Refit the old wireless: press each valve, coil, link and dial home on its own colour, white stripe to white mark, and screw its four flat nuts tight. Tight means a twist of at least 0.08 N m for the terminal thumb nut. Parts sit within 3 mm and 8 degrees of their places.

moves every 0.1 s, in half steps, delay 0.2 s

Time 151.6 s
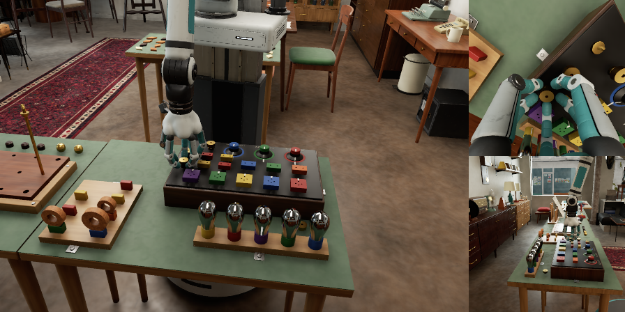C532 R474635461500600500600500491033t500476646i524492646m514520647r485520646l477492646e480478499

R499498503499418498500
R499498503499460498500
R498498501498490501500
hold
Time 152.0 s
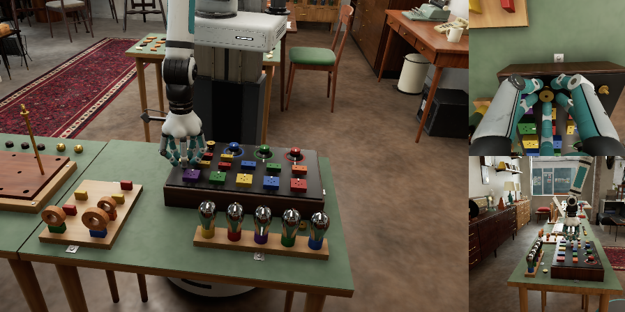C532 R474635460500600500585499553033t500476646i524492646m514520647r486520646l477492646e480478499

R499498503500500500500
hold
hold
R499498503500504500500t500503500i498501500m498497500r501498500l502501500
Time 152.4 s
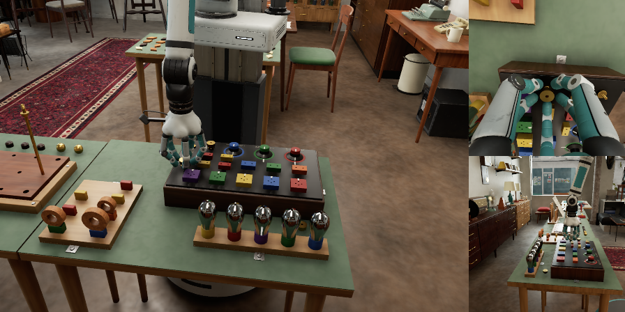C532 R474635460500600500584500555033t500476646i524492646m514520647r486520646l477492646e480478499

R499498503500512500500t500506500i494502500m496494500r503495500l506502500
R499498503500528500500t500509500i491503500m494492500r505492500l509503500
R499498503500546500500t500504500i490503500m497496500r506492500l509503500
R499498503500572500500t500499500i496502500m498497500r503496500l502501500
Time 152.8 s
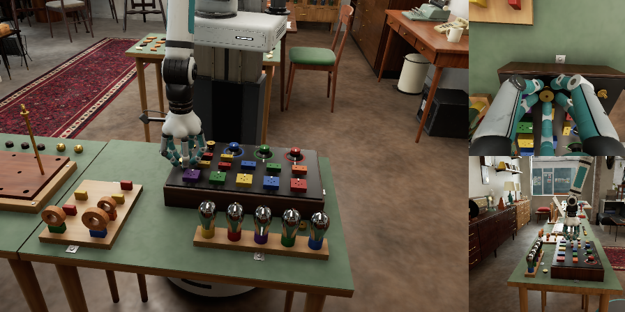C532 R474635460500600500587500549026t500480646i521493646m512517647r487518646l479493646e480478499

R499500503500594500500t500504498i497501498m496495497r503496497l505502497
R499500503500602500500t500511495i488504492m490487492r507488492l513504492
R499500503500604500500t500517491i480507486m485481485r512482486l522507486
R499500503500606500500t500518490i478508485m484479483r514480484l524507484
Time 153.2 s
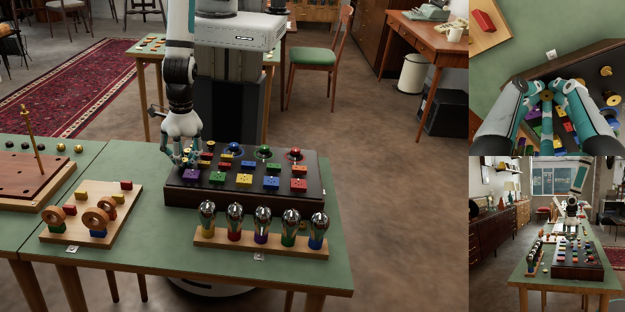C532 R474635460500600500600500493021t500481647i517494647m511514648r490515647l482494647e480478499

R498498501500606500500
R498498501500606500500m484480484r513480485l523507485
R499498503498606501500m484481484
R499498503498604501500r512480485
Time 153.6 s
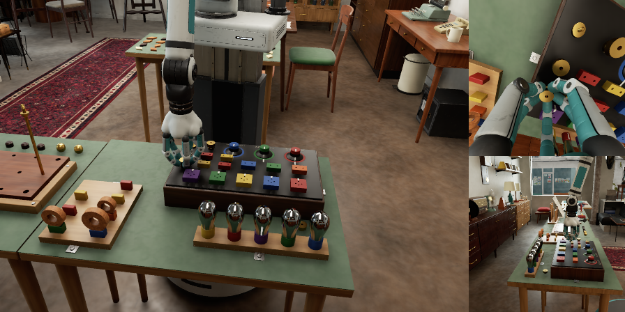C532 R474635460500600501565500424018t500483646i516494646m511513647r491515646l483494646e480478499

R499498503500604500500
R497498503499606498500
R497498503499606498500
R499498503500606500500
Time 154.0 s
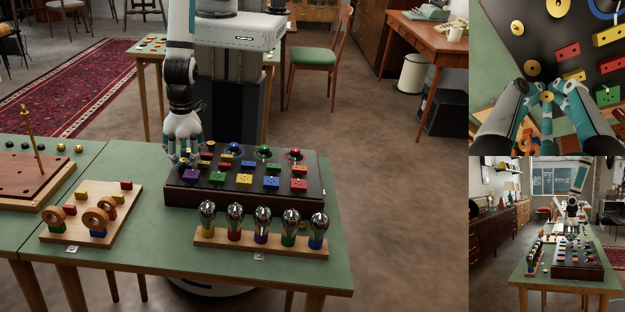C532 R474635460500600500493500400018t500483646i516494646m510513647r490515646l483494646e480478499

R499498503500606500500
R497498503500606500500
R497498503500604500500
R499498503500604500500
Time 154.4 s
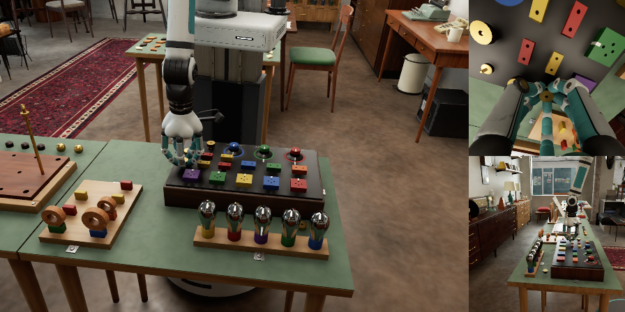C532 R474635460500600500424500435018t500483646i516494646m510513647r490515646l483494646e480478499

R499498503500606500500
R499498503500606500500
R499498503500606500500
R500498504500606500500i480508487m484481484r511479485
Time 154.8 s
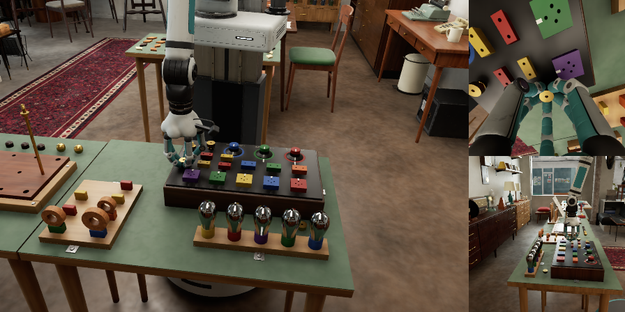C532 R474635460500600500400500509018t500483646i516494646m510513647r490515646l483494646e480478499

R500498504500606500500
R499498503500604500500
R499498503500604500500
R499498503500602500500
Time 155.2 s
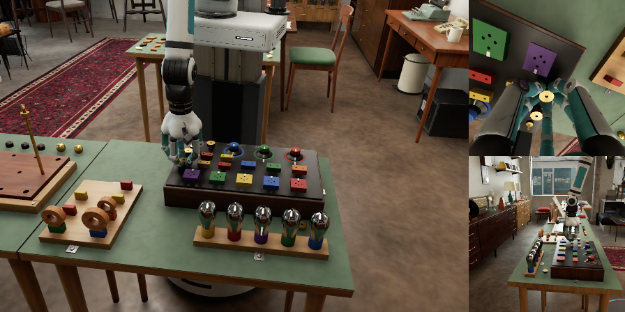C532 R474635460500600500436500577018t500483646i516495646m510513647r490514646l483494646e480478499

R499498503500570500500
R499498503500530500500
hold
Ri480507487l522509485
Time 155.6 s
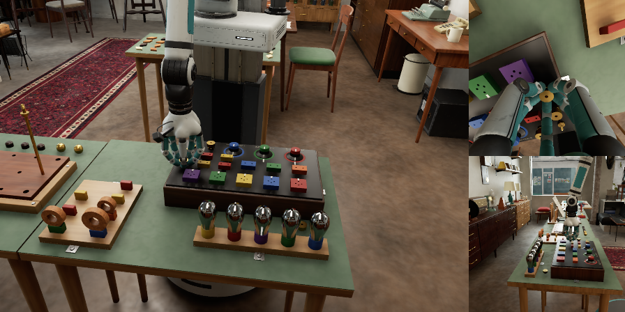C532 R474636460500600500491500600018t500483646i516495646m510513647r490514646l483494646e479478499

Rt500514492i483506489m486483487r510482488l519508488
R501498502500498500500t500506497i492503496m494493495r505492496l508503496
R501498502500496500500t500499500i501500500m501500500r500500501l500499500
R499498503500494500500r500501500
R499498503500494500500t500499500m500500499l499500500
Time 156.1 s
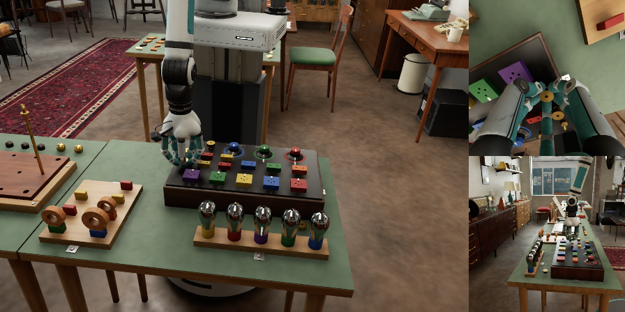C532 R474635460500600500491500600020t500482646i516495646m510514647r489515647l483494646e480478499

R499500503498482501500i500500499m500500499r500500499
R499500503498466501500t500498499i501499499m501502499r499502499l498500499
R499498503500438500500t500495499i505498499m504505499r497504499l495499499
R499498503500412500500t500494500i506498501m504506500r496505500l494499500
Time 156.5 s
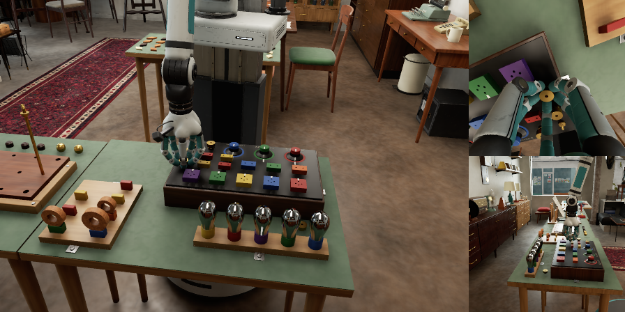C532 R474636460500600500480500598023t500480647i518494646m511515647r489516647l481493647e480478499

R499498503500398500500t500496500i505498501m503504500r498503500l496500500
R499498503500394500500t500499501i502499501m501501501r499501501l499500501
R498498501500394500500
R498498501500394500500
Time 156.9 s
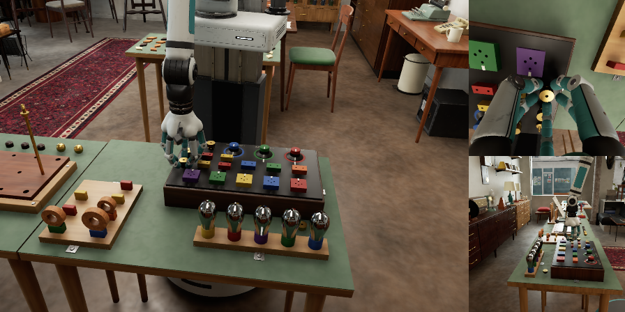C532 R474635461500600500425500566034t500475646i524492646m515520646r486520646l476492646e480478499

R499498503500394500500
R499498503502394499500
R499498503502394499500
R499498503499394498500
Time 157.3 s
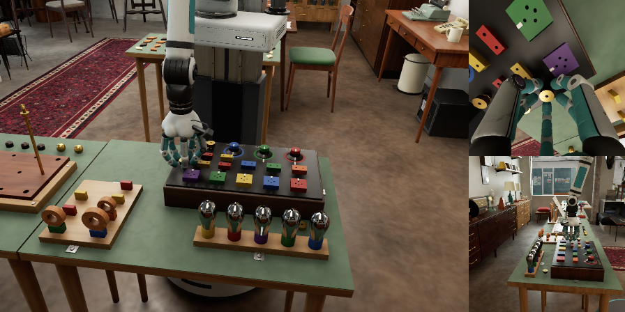C532 R474635461500600500400500492033t500475647i523492646m515520647r486520647l477492647e480478499

R499498503499394498500
R498498501500394500500
R498500501500394500500
R499498503500394500500
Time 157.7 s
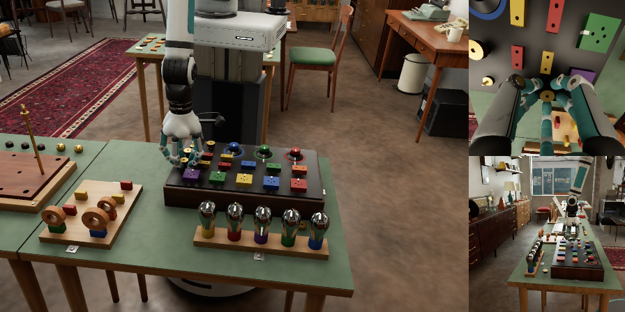C532 R474635461500600500436500423033t500475647i523492646m515520647r486520647l477492647e480478499

R499498503500394500500
R501498502500394500500
R499498503500394500500
R499498503500394500500
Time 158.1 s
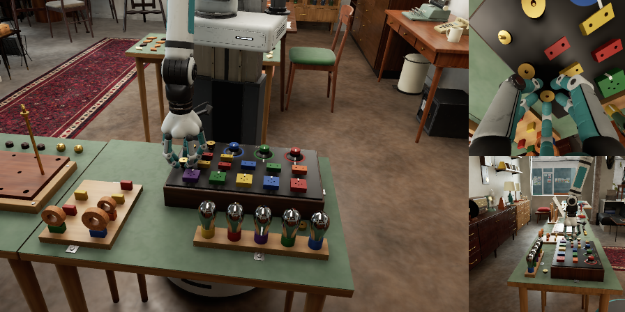C532 R474635460500600500510500401033t500475647i523492646m514519647r486520647l477492647e480478499

R498498501499394498500
R498498501499394498500
R499498503498396501500
R499500503498394501500
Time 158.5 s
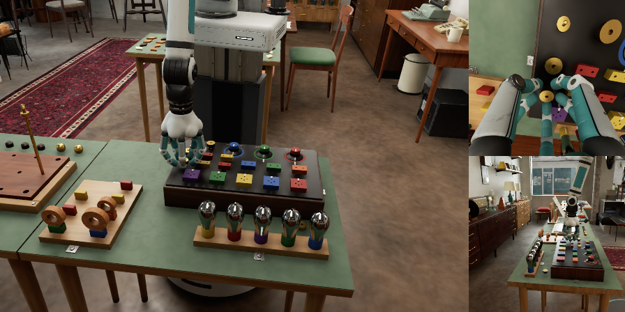C532 R474635460500600500578500437032t500475647i523492646m514519647r486519647l477492647e479478499

R499498503500394500500
R499498503500394500500
R499498503500394500500
R499498503500422500500
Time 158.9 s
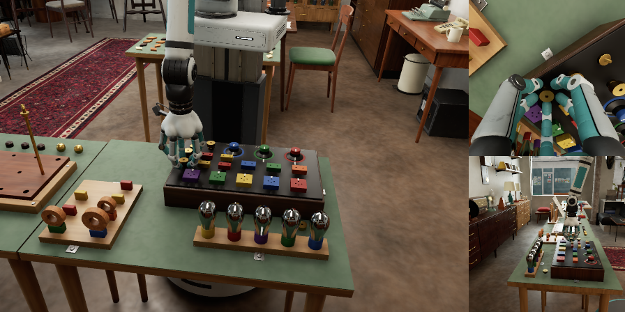C532 R474635460500600500599500512032t500475647i523492646m514519647r486519647l477492647e480478499

R498498501500464500500
hold
hold
Rt500501500m499499500r501500500l500501500
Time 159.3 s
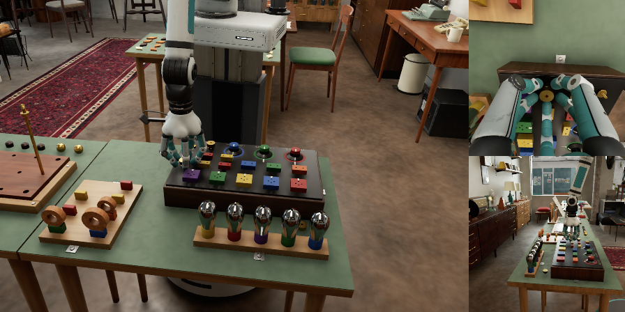C532 R474635460500600500584500555032t500475647i523492646m514519647r486519647l477492647e480478499

R499498503500504500500t500505500i497501501m497497500r503497500l504502500
R499498503500512500500t500508500i494502501m495494500r505494500l507503500
R499498503500528500500t500506500i491503500m496495500r504493500l510503500
R499500503498546501500t500506500i494502500m496495500l506502500
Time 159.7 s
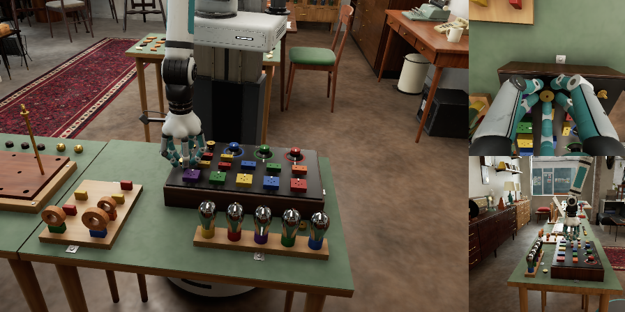C532 R474635460500600500586500551026t500479647i522493647m512517647r488517647l480494647e480478499

R499500503498572501500t500501499i494502499m499499499r500499499l501500499
R499500503500594500500t500506497i493502496m495493496r504493496l508502496
R499500503500604500500t500512493i484505490m489486490r510486490l517505490
R499500503500606500500t500518490i477508485m485480485r515479485l525508484
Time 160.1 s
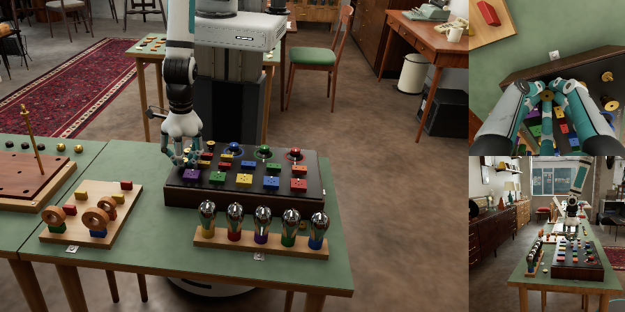C532 R474635460500600500600500503022t500481647i517494648m511515648r489516647l482495648e480478499

R499498503499606498500t500518489i477508484m484479483r515478483l525508483
R499498503499604498500m484480484r515479484
R499498503500604500500
R499498503500606500500t500517490
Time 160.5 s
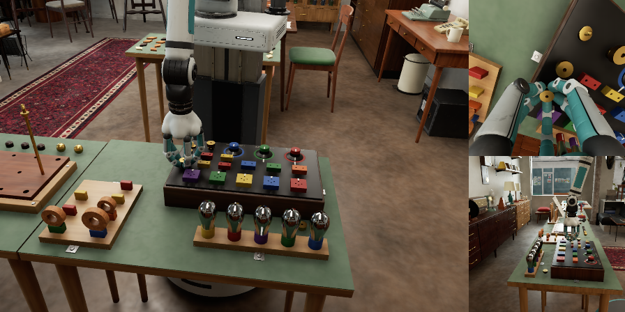C532 R474636460500600500572500431019t500483646i516494646m511514647r490515647l484495647e480478499

R499498503500606500500
R499498503500606500500
R499498503500606500500
R499498503500606500500
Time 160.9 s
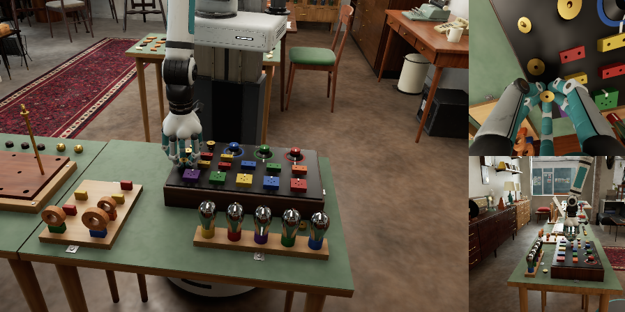C532 R474636460500600500502500400019t500483646i516494646m511514647r490515647l484495647e480478499

R499498503499606498500
R499498503499604498500
R499498503500604500500
R499498503500606500500
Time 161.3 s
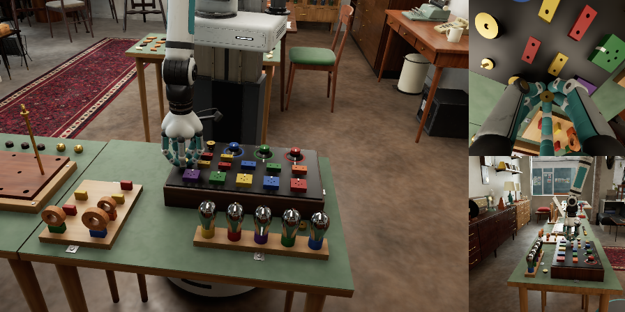C532 R474636460500600500430500428019t500483646i516494646m511514647r490515647l484495647e480478499

R499498503500606500500
R499498503500606500500i478509485m483481484
R499498503500606500500
R499498503500606500500
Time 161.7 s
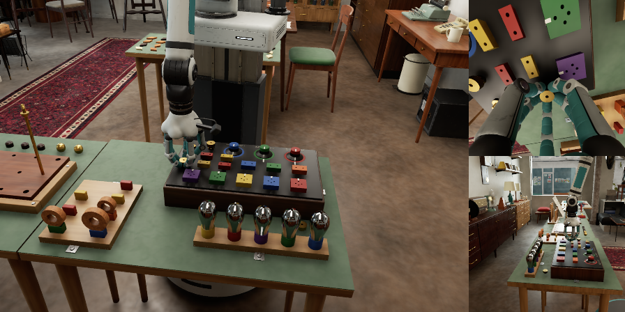C532 R474636460500600500400500499019t500483646i516494646m511514647r490515647l484495647e480479499

R499498503500606500500
R497498503500604500500
R497498503500604500500
R499498503498606501500
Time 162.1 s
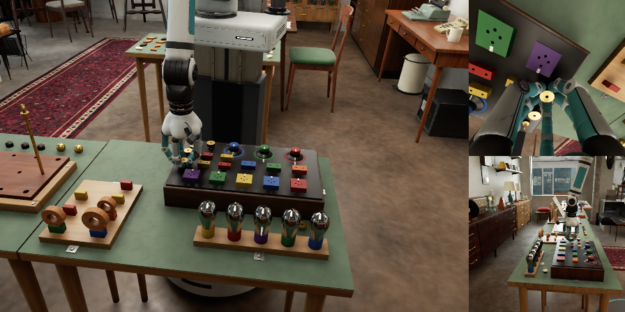C532 R474636460500600500429500570019t500483646i516495646m511514647r490515647l484495647e480479498

R499498503498604501500
R499498503500570500500
R499498503500528500500
Rt500515491i479508486m483482485r514480485l523507485
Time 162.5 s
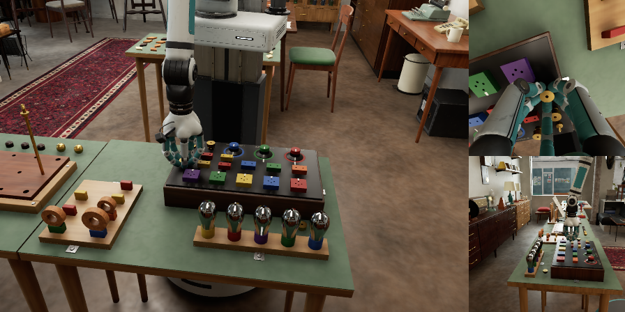C532 R474636460500600500490500599019t500483646i516495646m511514647r490515647l484495647e480479498

Rt500512494i484506491m486487489r511484490l518506490
Rt500510495i486505492m488489491r509487491l515505491
Rt500504498i494502497m495495497r504494497l507502497
R499498503499496498500t500500499i500500499m500499500r501500500l501500500
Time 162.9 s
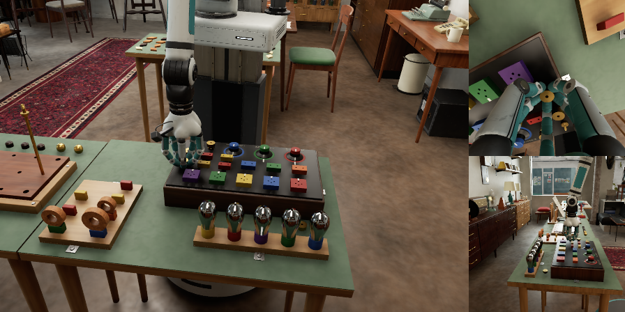C532 R474636460500600500492500600019t500483647i516495647m510514647r490515647l483495647e480479499

Ri501500500m501500500r500501500l500500499
R499498503500494500500t500500499l499500499
R499498503500482500500t500500499m500501499r500501499
R499498503500466500500t500498499i501500499m501502499r499502499l498500499
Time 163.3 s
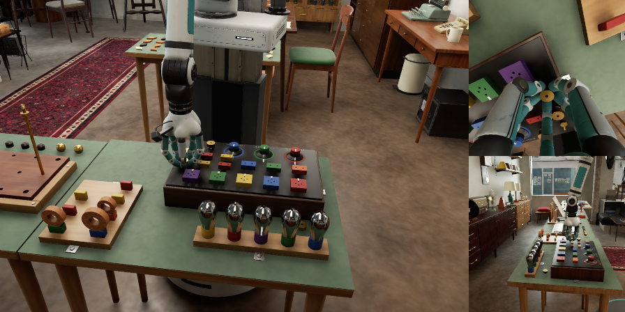C532 R474636460500600500489500599023t500481647i518494647m512515648r489516647l482494647e480478499

R499498503500440500500t500494500i505498499m504505499r497505499l494499500
R499498503500412500500t500494500i506498499m503504500r497504500
R498498501500400500500t500496501i505498500l496499500
R498498501500396500500t500499500i502499500r499501500l499499500
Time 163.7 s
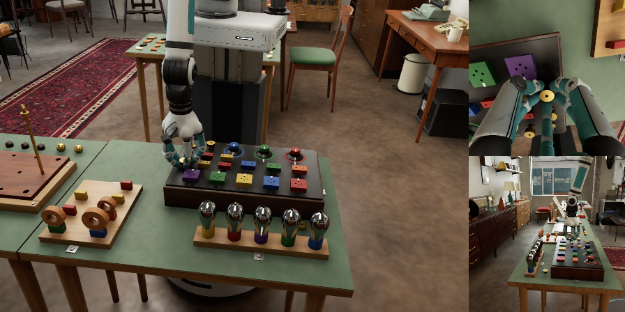C532 R474636461500600500448500585031t500476646i522493646m514519646r487519646l478493647e480478499

R499498503499396498500t500501500
R499498503499396498500
R499498503498396501500
R498498501498396501500
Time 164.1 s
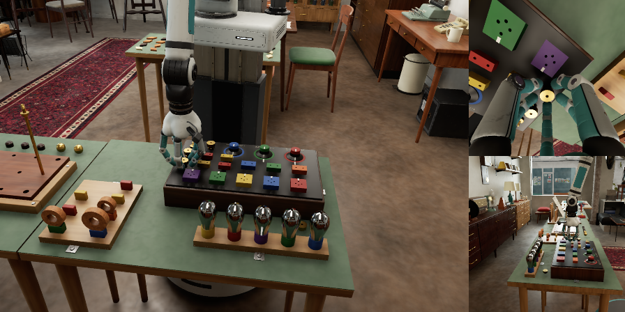C532 R474636461500600500403500524033t500475646i524492646m515520647r486520646l476492647e480478499

R499500503500396500500i500500501
R499500503502396499500
R499498503500396500500
R498498501500396500500
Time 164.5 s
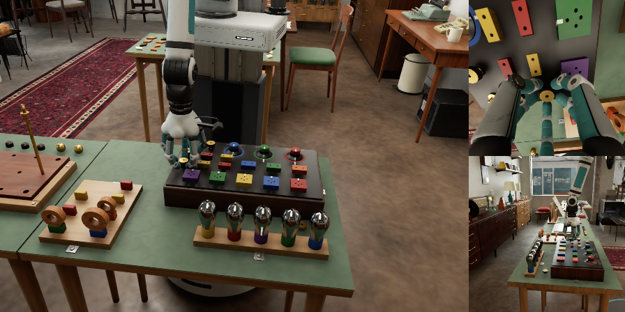C532 R474636460500600500414500449033t500476646i524492647m515520647r486520646l477492647e480479499

R499498503500396500500
R499498503500396500500
R499498503500396500500
R499498503500396500500
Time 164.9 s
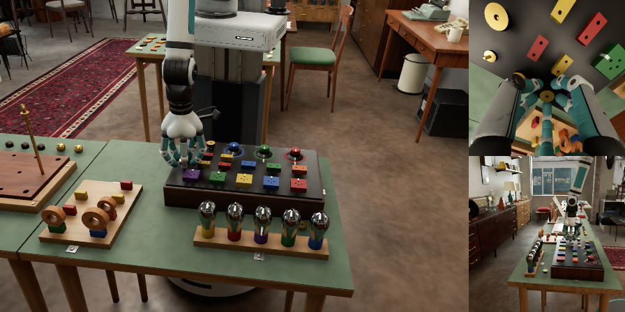C532 R474636461500600500475500403033t500476646i524493647m514520647r486520646l477492647e480478499

R499498503500396500500
R498498501500396500500
R498498501500396500500
R499498503500396500500
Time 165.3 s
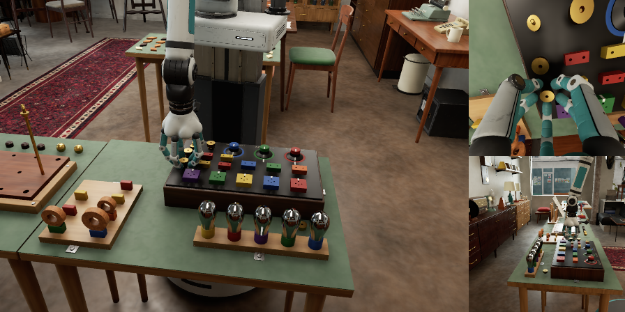C532 R474636460500600500550500414033t500476646i523493647m514520647r486520646l477492647e480478499

R499498503500396500500
R499498503500396500500
R499500503500396500500
R499500503500396500500
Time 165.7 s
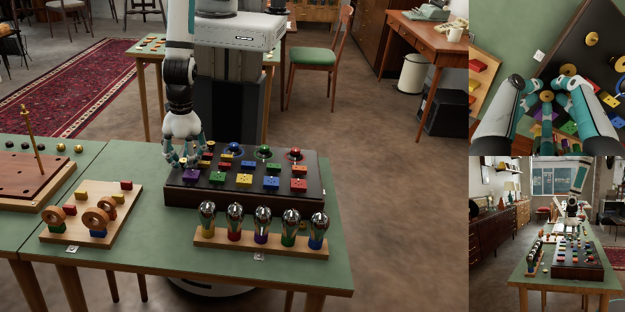C532 R474635460500600500597500474033t500476646i523493647m514520647r486520646l477492647e480478499

R499498503500396500500
R499498503500396500500
R499498503500396500500
R498498501499398498500
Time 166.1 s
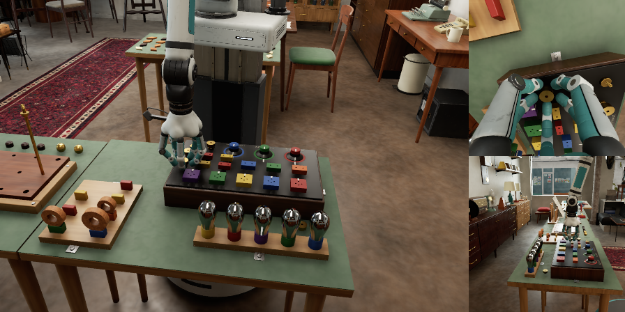C532 R474636461500600500587500549033t500476646i523493647m514520647r486520646l477492646e480478499

R498498501499430498500
R499498503500472500500
hold
hold
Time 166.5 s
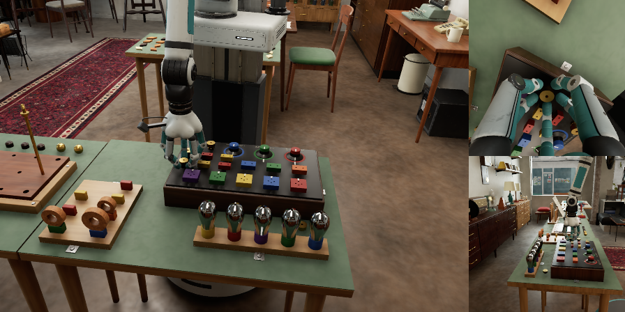C532 R474636460500600500552500586033t500476646i523493647m514520647r486520646l477492646e480478499

R499498503500504500500i498500500m499499500l501500500
R498498501500512500500t500504500i495501500m497496500r502497500l504502500
R498498501498528501500t500507500i492502500m495493500r504494500l507503500
R499500503498546501500t500510500i495502500r506492500l510504500
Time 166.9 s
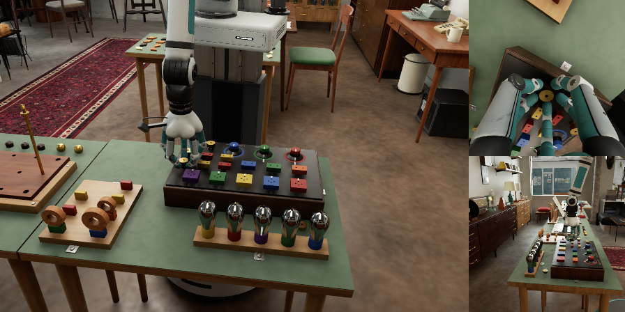C532 R474635460500600501555500584031t500476646i522493647m514519647r486520646l478492647e480478499

R499500503499572498500t500505500i494502499r502496500l505502500
R499498503499592498500t500501500i497501499m498498499r500499500l502500499
R499500503500602500500t500506496i489504494m492491494r505492495l509502494
R499500503500604500500t500512492i481507488m487483487r510485489l518505488
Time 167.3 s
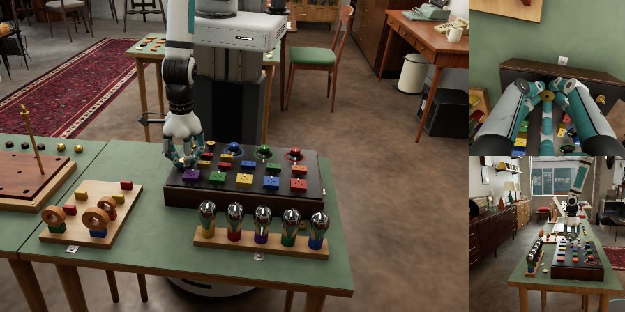C532 R474635460500600500589500547022t500482647i518494648m512515648r489516647l482495648e480478499

R499500503500606500500t500517489i476509483m484479483r514480484l524507484
R499498503500606500500t500516490i476508484r514481485
R499496503500604500500i477508485r514482486
R499496503500604500500
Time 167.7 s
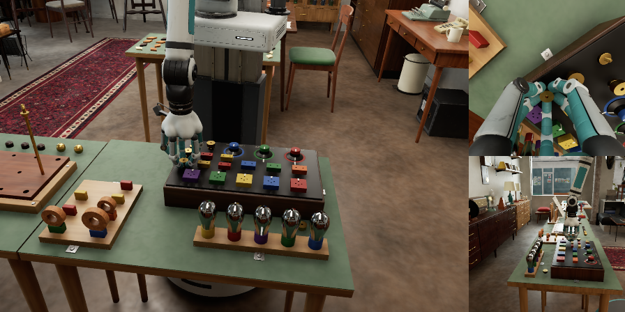C532 R474636460500600500595500470019t500483646i516494646m511514646r489514646l483495646e480479499

R499496503499604498500
R499496503499604498500
R499496503500606500500
R499496503500604500500
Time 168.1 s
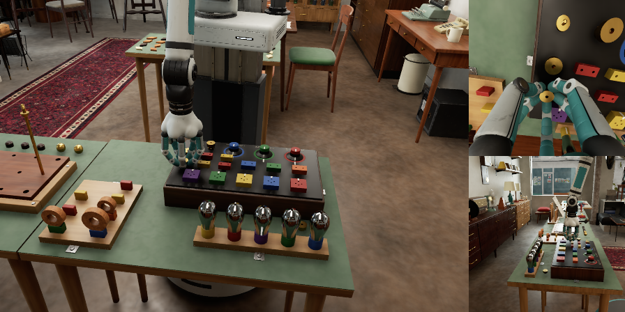C532 R474636460500600500547500412019t500483646i516494646m511514646r489514646l483495646e480479499

R499496503500604500500
R499496503500606500500
R499496503500606500500
R499496503500604500500
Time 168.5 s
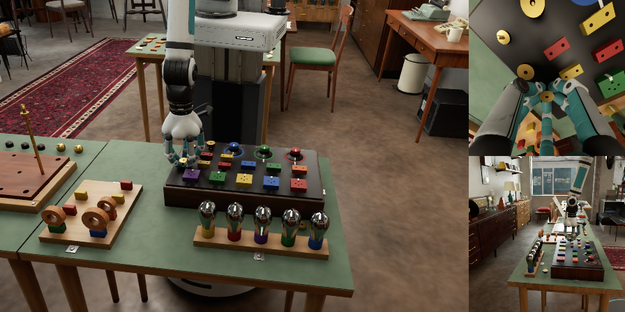C532 R474636460500600500471500404019t500483646i516494646m511514646r490514646l483495646e480479498

R499496503499604498500
R499496503499604498500
R499496503500604500500
R499496503500604500500t500515491i478508486m484481485
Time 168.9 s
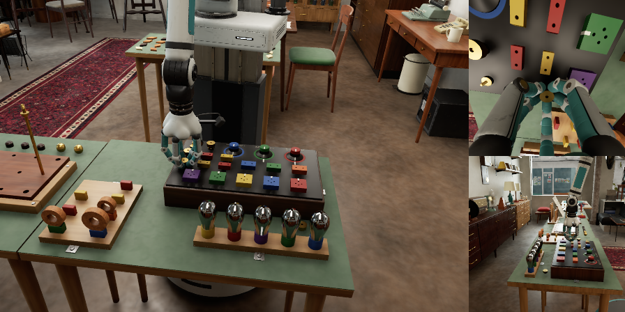C532 R474636460500600500412500453019t500483646i516494646m511514646r490514646l483495646e480479499

R499496503500604500500
R499496503500606500500
R499496503500604500500i478510485m482482484l522504486
R498496501500586500500
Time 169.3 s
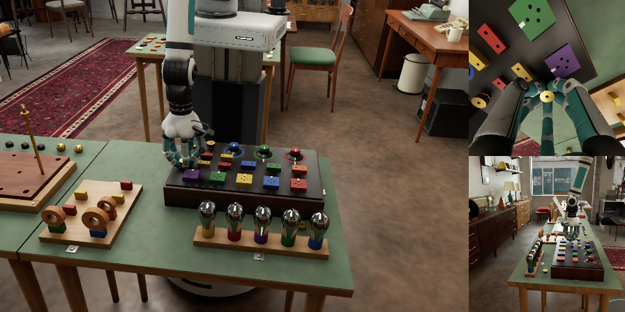C532 R474636460500600500404500529019t500483646i516492646m512513647r492516646l484497646e480479498

R497496503500566500500i480515485m479484484r507479486l524498486
R497496503500538500500i481517486m477487485r504477487l524494487
R499496503500514500500i483519486m476489485r502476487l525491486
Ri484520487m475490486r501475487l526490486
